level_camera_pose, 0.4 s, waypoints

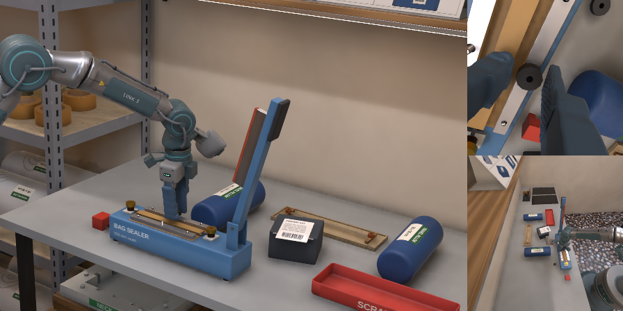R -103 757 1667, 3 99 11, 37 -12 92, 32. Base. Camera 854, 1 34 94, 100 -4 0
R474689667503599511537488592032 B500500500

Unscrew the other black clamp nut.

R477689664511599502597488521032
